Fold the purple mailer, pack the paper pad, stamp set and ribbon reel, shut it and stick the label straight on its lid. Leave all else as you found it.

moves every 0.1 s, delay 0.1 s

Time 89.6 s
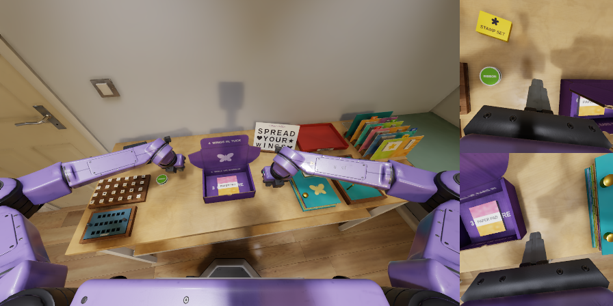C550 R542647330492598518600507507000e618574280 L440651355507595532600493497000e379576280 E500550

R548496477495504496500 L446503534502505503500e498504497
R548497477495504497500 L448504536502504503500e501505501
R543497479495503497500 L455504539502504503500e508506511
R537498482496503497500 L465504541501503503500e514505517
R528498486497502497500 L478503536501503503500
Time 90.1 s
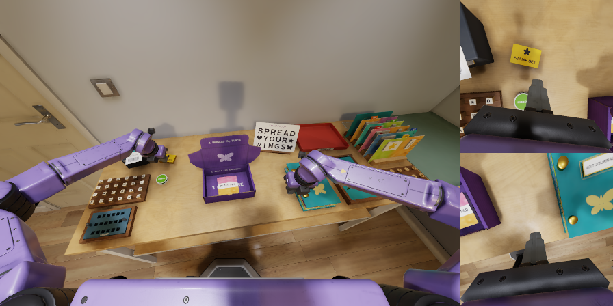C550 R562645320497599512600503501000e628572262 L417653370505594533600497491000e379577280 E500550

R520499491497502498500 L488503527
R511499495 L496502515501501501500
R505500497 L499500506
hold
hold
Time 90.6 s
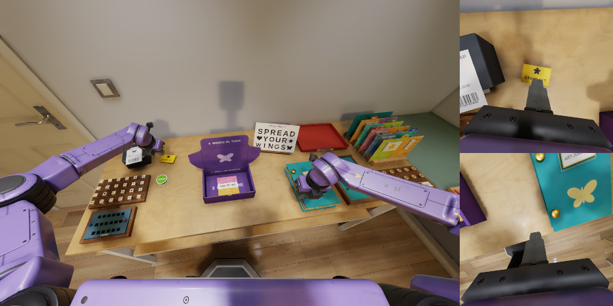C550 R570645316500600508600500499000e631573255 L411655381504594534599500488000e384579286 E500550

hold
L501507503500500500540
L502515507500500500540
L502521509500500500540
L502523509500500500540
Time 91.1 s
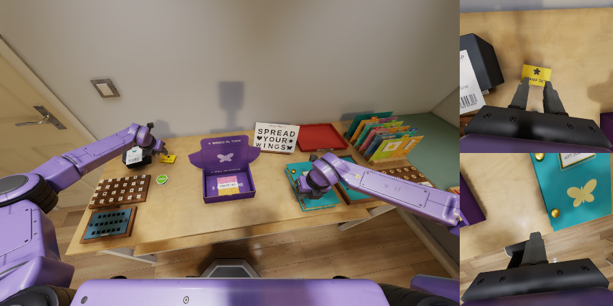C550 R571645316500600508600500499000e631573255 L412656382504594534599500488040e385580287 E500550

L501523508500500500539
L502523506
L501523504
L500522502
L500521501
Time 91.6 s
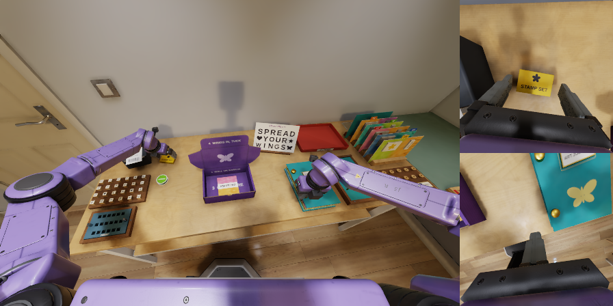C550 R571645316500600508600500499000e631573255 L412665385504594534599500488094e390585290 E500550

L500518500
hold
L500505500
hold
hold
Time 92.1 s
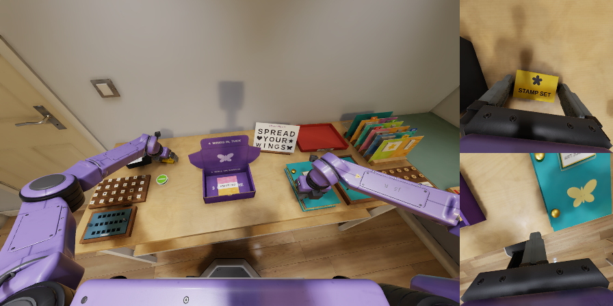C550 R571645316500600508600500499000e631573255 L412673385504594534599500488094e392588291 E500550

hold
L500500500500500500478
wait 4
L500500500500500500490
L500498500
L500487500
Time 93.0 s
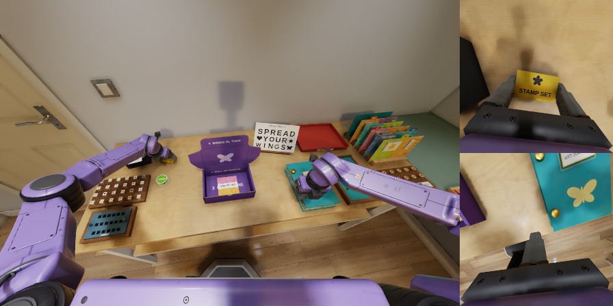C550 R571645316500600508600500499000e631573255 L412673385504594534599500488079e392589292 E500550

L500475500
L500466500
L500466499
L500476499
L500488500
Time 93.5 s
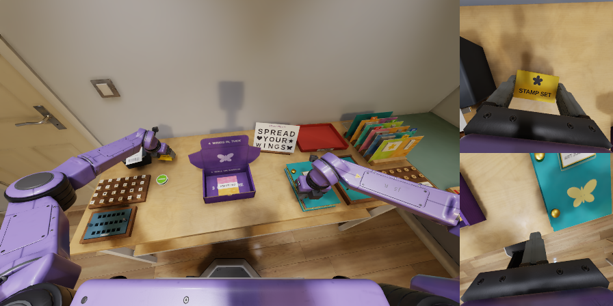C550 R571645316500600508600500499000e631573255 L412664385504594534599500488079e390584290 E500550

hold
hold
hold
L507486489
L516474478500499500500
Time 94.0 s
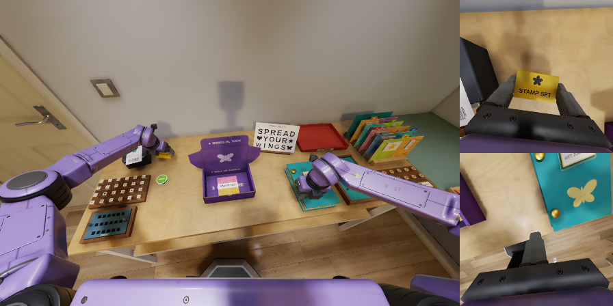C550 R571645316500600508600500499000e631573255 L412661385504594534599500488079e389582290 E500550

L526472463500498500500
L534483452500497500500
L538494446499496500500
L540498445499496500500e485498481
L540499446499496500500
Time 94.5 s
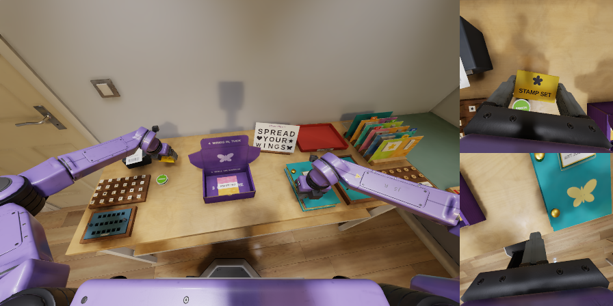C550 R571645316500600508600500499000e631573255 L423653371503594535600500491079e381577282 E500550

L541499445499497500500
R500499500 L544499447500497500500
L547499450500497499500
L551499455500496499500
L555498461499496500500
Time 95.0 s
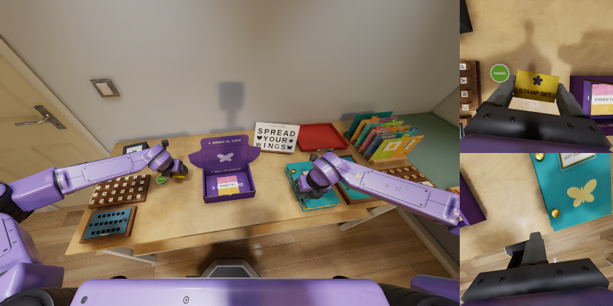C550 R571644316500600508600500499000e631573255 L439652350501594535600500496079e378576278 E500550

L558498466499497500500
L560498470499497500500
L561498471500497500500e536505536
L561497472500497500500
L562497473500497500500
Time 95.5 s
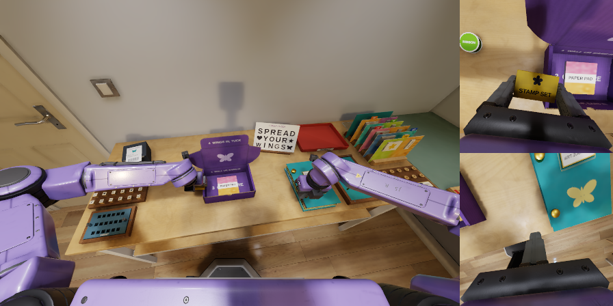C550 R571644316500600508600500499000e631573255 L465651332499594534600500502079e388576290 E500550

L562497477500497499500
L563497486500496499500
L562497498
L555498519500497500500
L545500537500497500500
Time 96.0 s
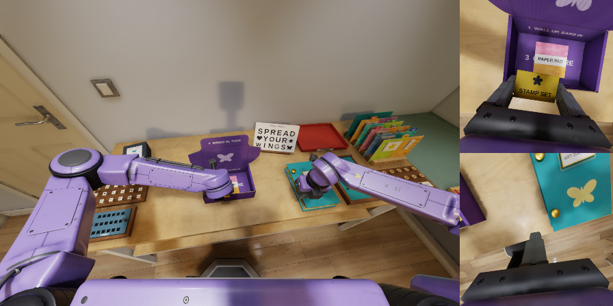C550 R571645316500600508600500499000e631573255 L489650324498594534600500507079e412579304 E500550

L534510549500496499500
L526522549500497499500
L515539535500498499500
L507548520
L501545507
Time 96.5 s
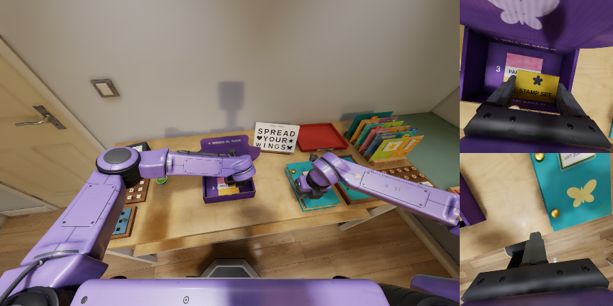C550 R571645316500600508600500499000e631573255 L508656341496594533599500512079e430584308 E500550

L499532502501500500500
L498517501
hold
L499502500
hold
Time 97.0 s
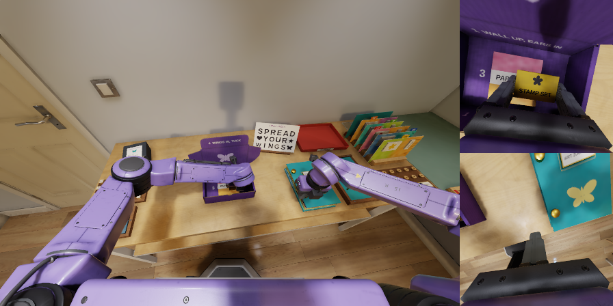C550 R571645316500600508600500499000e631573255 L508669343496594534599500512079e433591307 E500550

hold
L499500500500500500510
L499500500500500500508
hold
hold
L500488500
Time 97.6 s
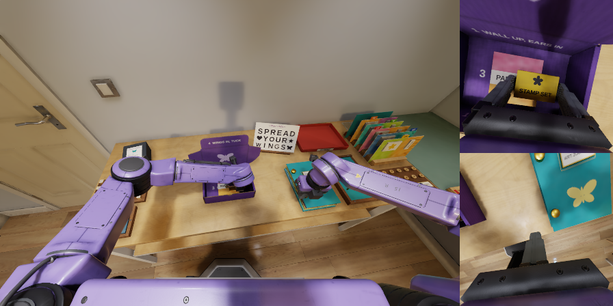C550 R571645316500600508600500499000e631573255 L508669343496594534599500512087e433591307 E500550

L500466500
L491450500500497500500
L476448500500492500500
L458462499500487500500e463479497
L443478500500485500500e455487492
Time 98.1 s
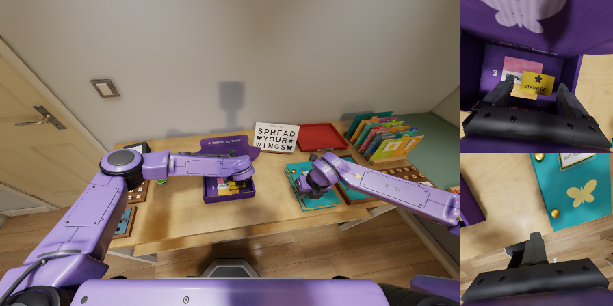C550 R570645316500600508600500499000e630573255 L505656342495594534599500516087e428583308 E500550

L434492500500484500500e448494486
L431499501500484500500e450495483
L431502501499483501500e452497480
L431503501499483501500
L431503502499483501500
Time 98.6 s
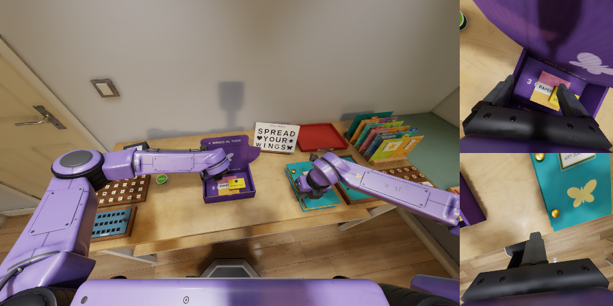C550 R571644316500600508600500499000e631573255 L479650343488594532593499538087e408579303 E500550

L431504503500484500500
L432504504500484500500
L432504504500484500500
L433503504500484501500
L433503505500484501500
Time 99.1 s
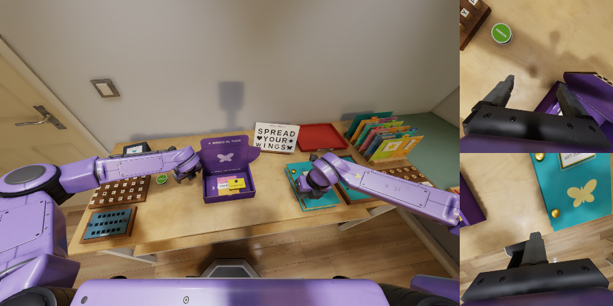C550 R571645316500600508600500499000e631573255 L450652344481594528581499559087e389579291 E500550

L434503507500484501500
L436504508500485500500
L446504509500487500500
L461504509500491500500
L478503507500494501500
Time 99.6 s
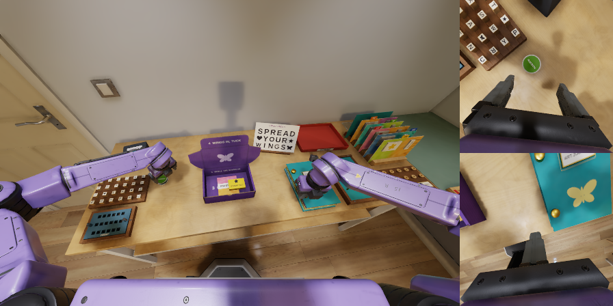C550 R571645316500600508600500499000e631573255 L422654348475594522565499576087e378578279 E500550

hold
hold
hold
hold
L494517504500500500491e501511500
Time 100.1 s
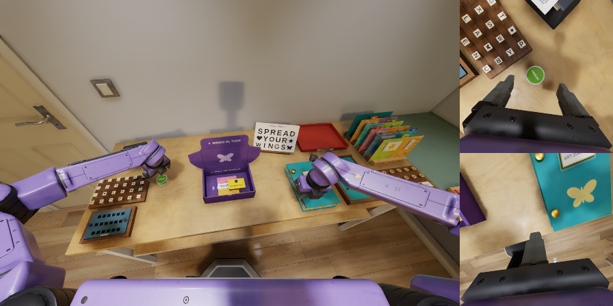C550 R571645316500600508600500499000e631573255 L416654349473594521561500579087e378578278 E500550

L488533508e503516502
L487545509
L491543507
L496534503
L499524500
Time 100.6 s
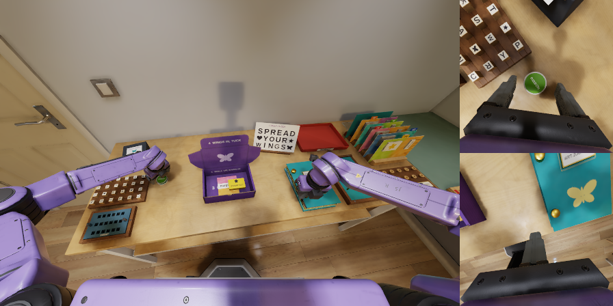C550 R571644316500600508600500499000e631573255 L413666352473594521561500579078e380583279 E500550

L500512499
hold
hold
hold
L500500500500500500468
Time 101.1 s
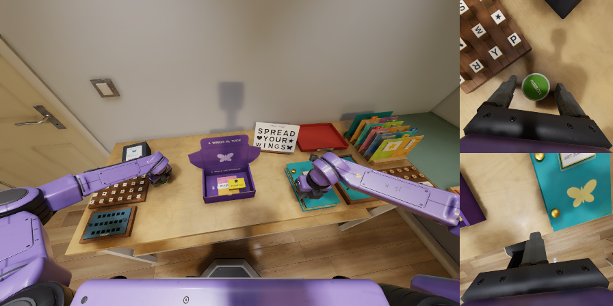C550 R571644316500600508600500499000e631573255 L412673352473594521561500579078e381586280 E500550

hold
hold
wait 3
L500498500500500500490
L500488500
L500476500
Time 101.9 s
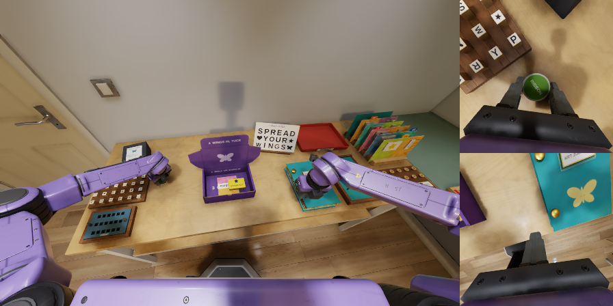C550 R571644316500600508600500499000e631573255 L412673352473594521561500579052e381586280 E500550

L500466500
L500466500
L500476500
L500488500
hold
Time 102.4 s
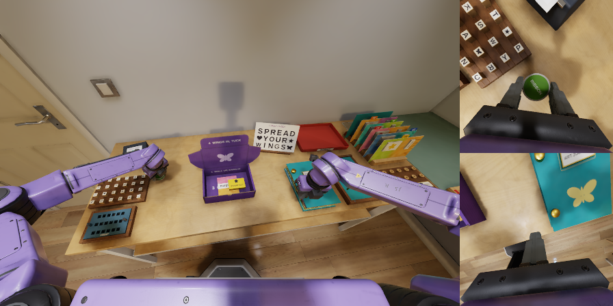C550 R571644316500600508600500499000e631573255 L412661352473594521561500579052e379581279 E500550

hold
hold
L512485498500504500500
L527473496500509500500
L546471494500514500500
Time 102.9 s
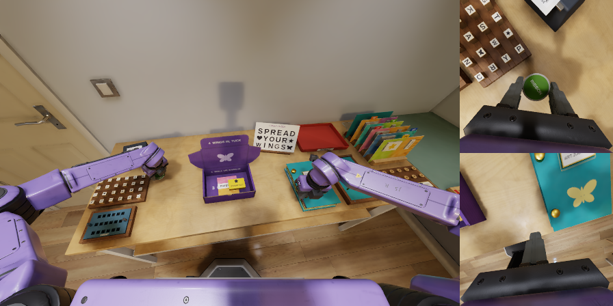C550 R571644316500600508600500499000e631573255 L413660352473594521562500579052e379580278 E500550

L558482491500517500500
L565492490500518500500
L567496490500519500500e521503524
L567497490499519500500
L567497489499519499500
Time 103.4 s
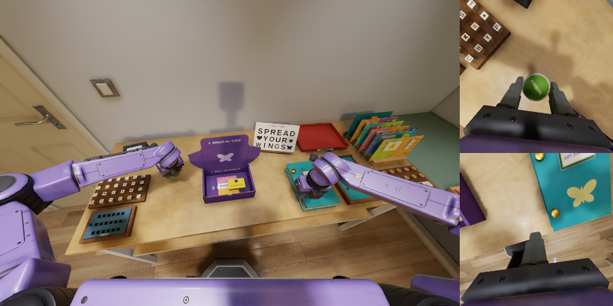C550 R571644316500600508600500499000e631573255 L436651349478594527579500562052e383577285 E500550

L568496489500519499500
L568496489500519499500
L568497489500520500500
L567501489500519500500
L563510490500519499500
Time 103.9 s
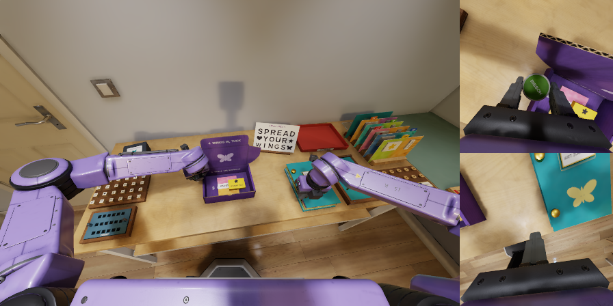C550 R571645316500600508600500499000e631573255 L463650344486594531592500540052e397578297 E500550

L556521491500518499500
L539537493500514499500
L522547496500509500500
L507545498
L501532500
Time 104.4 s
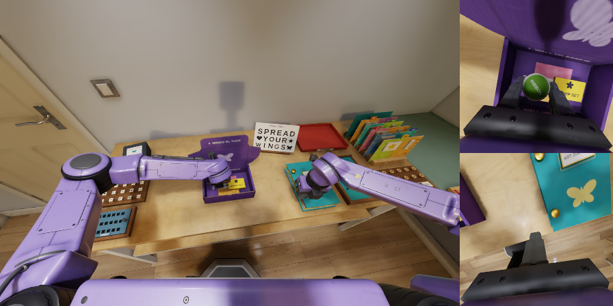C550 R570645316500600508600500499000e630573255 L487661340495594533599501514052e412584304 E500550

L499517500501500499500
L499507500
hold
hold
hold
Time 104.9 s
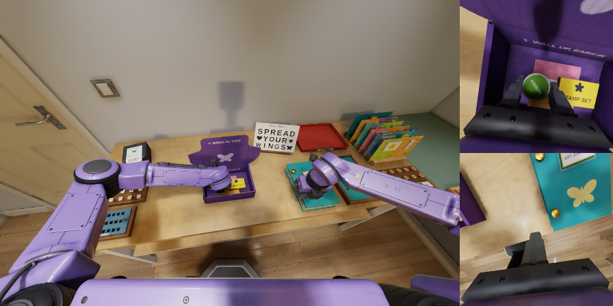C550 R571645316500600508600500499000e631573255 L488669340496594534599500513052e413589303 E500550

R500500500500500500526 L500500500500500500510
L500500500500500500509
hold
hold
R499499502499501501500 L500496500
R492494510493506506500 L500478500e495493500
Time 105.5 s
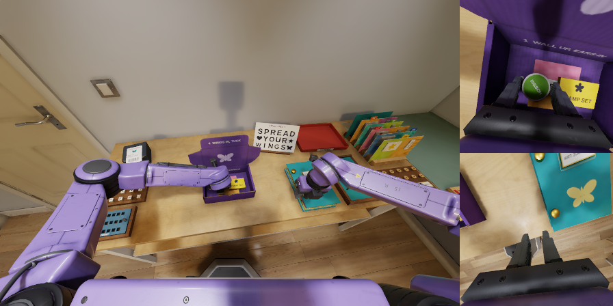C550 R571645316500600508600500499026e631573255 L488669340496594534599500513061e413589303 E500550

R484487520486512512500 L500457500500502500500e492480501
R477482528480516517500 L499441502501509499500e483472498
R474480531478518520500 L498437504502518498500
R473479532478518520500 L497437505503526498500
R473477532478519520500 L496436506503529498500
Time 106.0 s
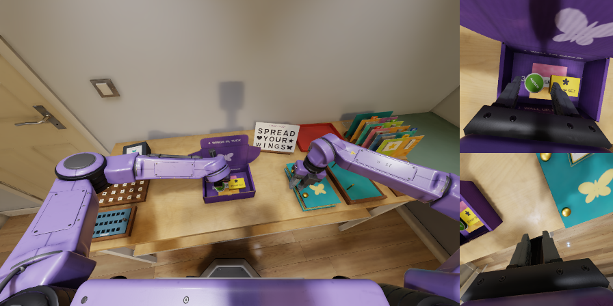C550 R565640322486599493598513484026e627571266 L488655340498594535600499507061e408581303 E500550

R473477532478518520500 L495436507503530498500
R474477532478519520500 L494437508503529497500
R474477533479518520500 L494437508503529497500
R475477534479518520500 L493437508503529497500
R475476534479518520500 L490438510503530497500
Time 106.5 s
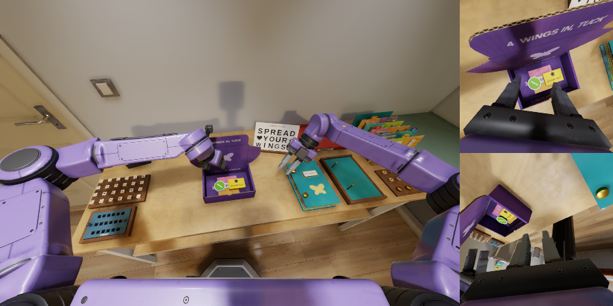C550 R553630338449581469580530448026e618572281 L485624343519591536592496461061e396568296 E500550

R475476535478519520500 L485442514503530497500
R475476536478519519500 L477451521504530497500
R476476536478519519500 L468463527504530498500
R476476537478518519500 L460479533504530498500
R476475537478519520500 L456493536503530497500
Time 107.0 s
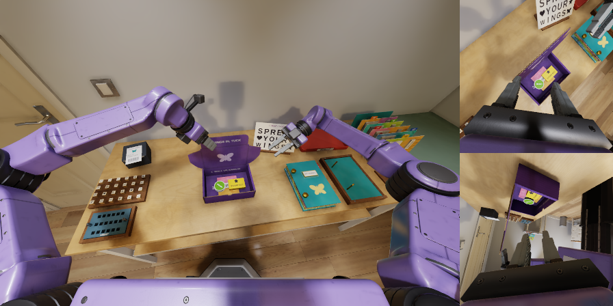C550 R542619353421550465553528420026e606578292 L478601350537589528566496425061e388562289 E500550

R477475538478519520500 L456509536503530497500
R478475539478519520500 L458522534503530497500
R479476540478518520500 L464535529504530498500
R480477538479517518500 L470542523504528498500
R486484527485513513500 L481533514503520498500
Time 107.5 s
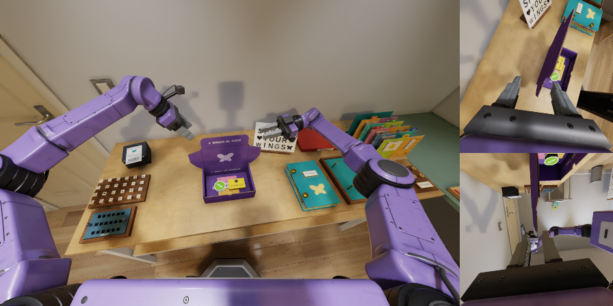C550 R533608370403513479522509403026e594585299 L460604365550586511527497404061e387566289 E500550

L490518507502510499500
hold
hold
hold
L500500500
